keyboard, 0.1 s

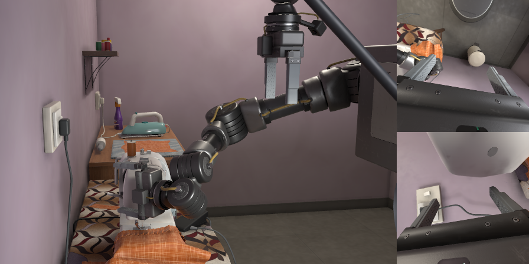R -195 323 1074, -82 5 56, 6 100 0, 108. L 161 69 864, 0 100 0, 17 0 -99, 110. Camera 1293, 0 16 99, 100 0 0

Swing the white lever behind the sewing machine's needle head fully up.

R> d1 s19 q1
